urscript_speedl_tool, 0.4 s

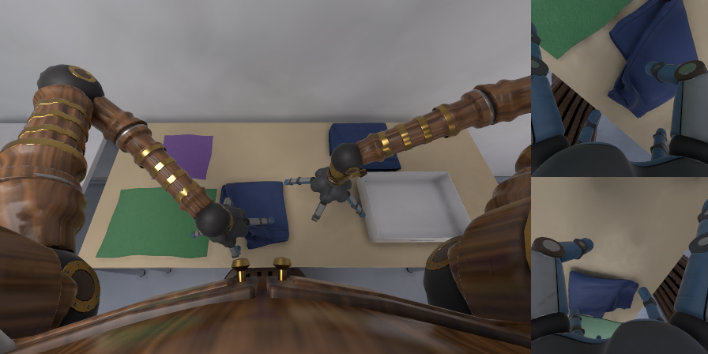R 213 754 301, 0 100 -1, -44 -1 -90, 127, tips 0 -73 179, 146 0 157, 0 73 179, -145 0 158. L -113 779 200, 4 98 18, -18 -17 97, 124, tips 0 72 179, 146 0 157, 0 -71 179, -137 0 165. Base. Camera 1705, 0 88 47, 100 0 0

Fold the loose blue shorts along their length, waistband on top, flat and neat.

speedl(in_tool([-0.001, -0.022, -0.004, 0.00, 0.00, -0.07]), a=5) # right
rq_move(112) # right
set_thumb([0.000, 0.023, -0.002]) # right
set_index([-0.013, 0.000, 0.010]) # right
set_middle([0.000, -0.031, -0.002]) # right
set_ring([0.011, 0.000, 0.008]) # right
speedl(in_tool([-0.024, -0.010, 0.008, -0.09, -0.03, 0.20]), a=5) # left
rq_move(110) # left
set_thumb([0.000, -0.017, -0.003]) # left
set_index([-0.008, 0.000, 0.008]) # left
set_middle([0.000, 0.026, -0.003]) # left
set_ring([-0.005, 0.000, -0.002]) # left
set_base([0.000, 0.000, 0.000])
